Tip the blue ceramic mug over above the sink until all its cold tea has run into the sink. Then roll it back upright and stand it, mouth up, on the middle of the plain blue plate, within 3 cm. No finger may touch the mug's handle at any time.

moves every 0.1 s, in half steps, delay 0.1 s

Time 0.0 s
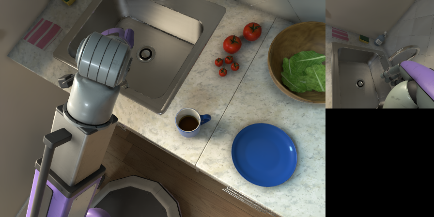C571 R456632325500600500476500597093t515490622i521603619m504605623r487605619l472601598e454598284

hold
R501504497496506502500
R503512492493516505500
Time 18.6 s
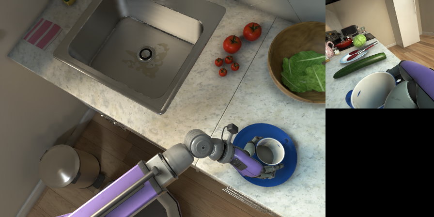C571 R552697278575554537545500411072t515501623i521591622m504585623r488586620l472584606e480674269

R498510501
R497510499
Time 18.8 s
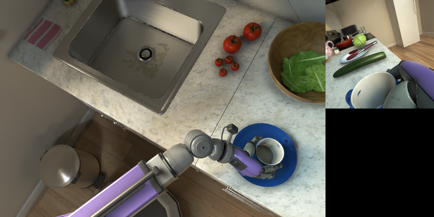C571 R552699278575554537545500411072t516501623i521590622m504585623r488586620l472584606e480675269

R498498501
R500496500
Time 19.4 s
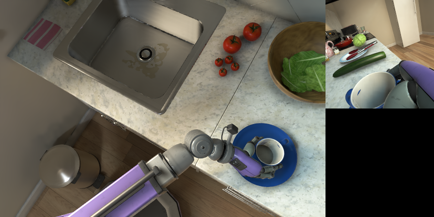C571 R552699278575554537545500411071t517501623i521590622m504585623r488586620l472584606e480675269

Rt499536494i500484501m500487498r500494500
Rt500515500i500493501m500494500r500498500
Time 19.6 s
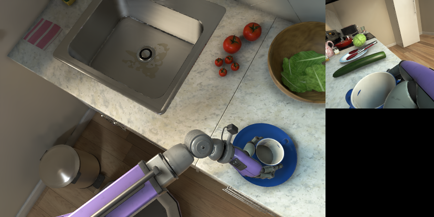C571 R552699278575554537545500411071t516501623i521590622m504585623r488586620l472584606e480675269

Rt501500500i500501500m501500500r501500500
Rt501499500m500501500r500501500l500501500
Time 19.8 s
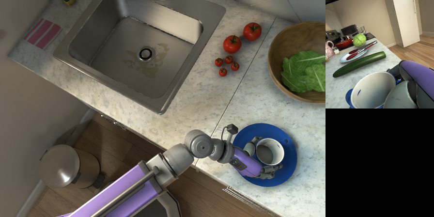C571 R552699278575554537545500411075t516500623i521593622m504586624r488586620l472584606e480675269

Ri500499500
Rt501500500i500499500m500501500r500501500l500502499
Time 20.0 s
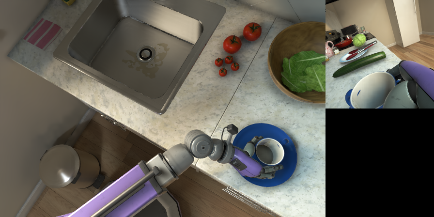C571 R552699278575554537545500411077t517498623i521593622m504587624r488587620l472584606e480675269

Rt500499500i500501500m500502500r500503500l500503499
Rt500497499i500504499m500507500r500507500l500507498
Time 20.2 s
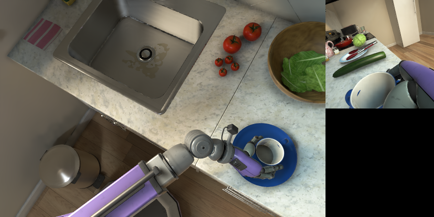C571 R552699278575554537545500411078t517497623i521594622m504587624r488587620l472585606e480675269

Rt499496499i500507498m500511499r500509500l500511496
Rt499495499i500508498m500512499r500510500l500510496
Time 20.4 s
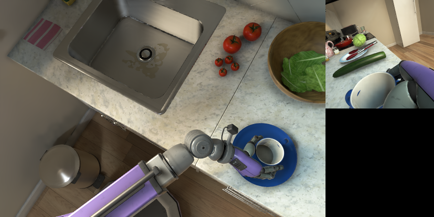C571 R552699278575554537545500411083t517495622i521596621m504591624r488592620l472589604e480675269

Rt499494500i500507498m500511500r500511500l500510495
Rt499496500r500506500
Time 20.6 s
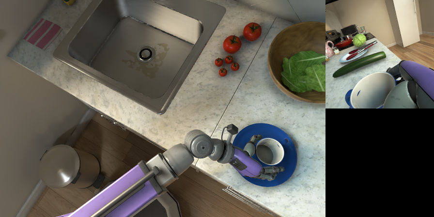C571 R552699278575554537545500411093t516491622i521603619m504601623r488601620l472598600e480675269

Rt499499500i500501500m500504500r500504500
Rr500502499
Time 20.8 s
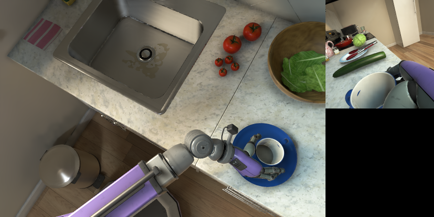C571 R552699278575554537545500411093t515489622i521604619m504604623r487603620l472601599e480675269

hold
R492490497
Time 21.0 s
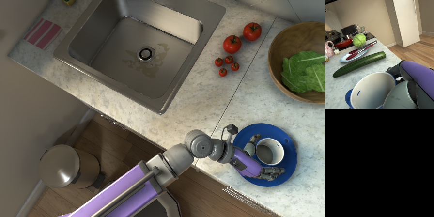C571 R552699278575554537545500411093t515490622i521604619m504605623r487605620l472601598e480675269

R484478494
R476458489497500508500
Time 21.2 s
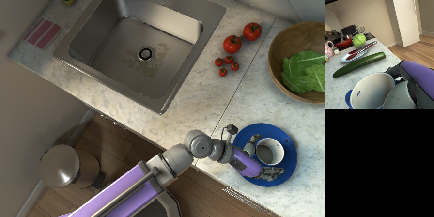C571 R551697277575554537545500411093t515490622i521604619m504605623r487606620l472601598e479674268

R470440485492500516500
R467432483488500522500
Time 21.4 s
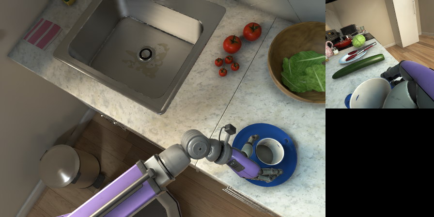C571 R548692276572559536545500410093t515490622i521604619m504605623r487606620l472601598e477667267

R470432485486500528500
R472434486483500531500
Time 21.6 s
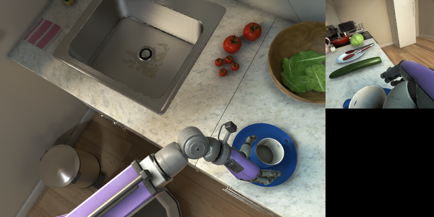C571 R545685274567567533545500410093t515490622i521604619m504605623r487606620l472601598e476659267

R472432486483500533500
R470428485485498530500
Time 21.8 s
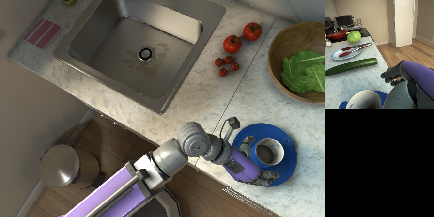C571 R542679272559575529545500410093t515490622i521604619m504605623r487606620l472601598e477650267

R470422485485498526500
R474432485490500517500
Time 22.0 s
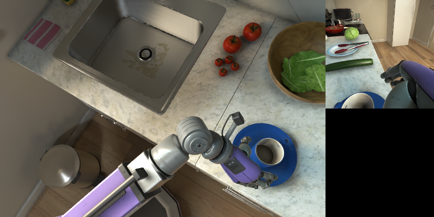C571 R539674271553581527545501411093t515490622i521604619m504605623r487606620l472601598e478646268

R480448489493500509500
R489472494
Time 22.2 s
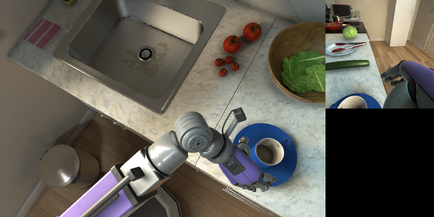C571 R536667269548584524545500411093t515490622i521604619m504605623r487606620l472601598e478636267

hold
R498498501
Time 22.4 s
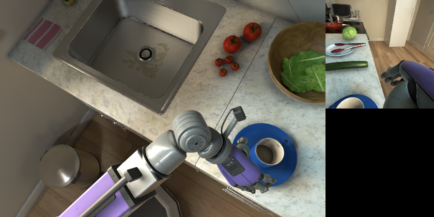C571 R535665269548585524545500411093t515490622i521604619m504605623r487606620l472601598e477635267

hold
hold
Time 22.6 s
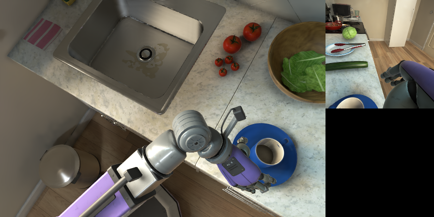C571 R535665269548585524545500411093t515490622i521604619m504605623r487606620l472601598e477635267

hold
hold
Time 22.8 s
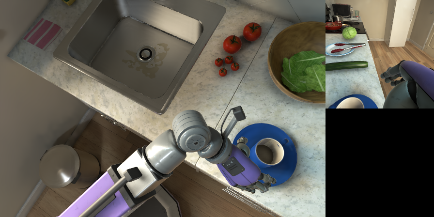C571 R535665269548585524545500411093t515490622i521604619m504605623r487606620l472601598e477635267

R498500501
R496500502
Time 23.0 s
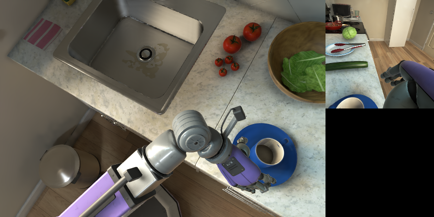C571 R535665269548585524545500411093t515490622i521604619m504605623r487606620l472601598e477635267

hold
hold
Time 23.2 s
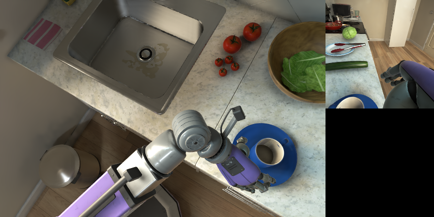C571 R535665269548585524545500411093t515490622i521604619m504605623r487606620l472601598e477635268

hold
hold
